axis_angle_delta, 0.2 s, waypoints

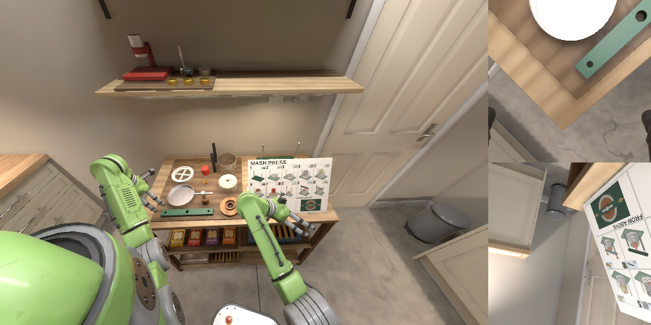R 498 -95 1041, 41 -69 -59, 77 61 -18, 126, tips 18 -93 134, 18 93 134, -18 93 134, -18 -93 134. L 422 540 1043, 27 6 -96, -49 -85 -19, 126, tips 18 74 147, 18 -74 147, -18 -74 147, -18 74 147. Base. Head 14 44. Camera 113 23 1655, 70 18 -69, 25 -97 0

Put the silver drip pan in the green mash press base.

right position: 1.3 2.2 0.8; rotation: -0.33 0.69 0.64 22.2; thumb: 0.0 0.0 0.1; index: 0.0 0.0 0.0; middle: 0.0 0.0 0.0; ring: 0.0 0.0 0.0
left position: 0.0 0.0 0.0; rotation: -0.12 -0.85 -0.51 0.1
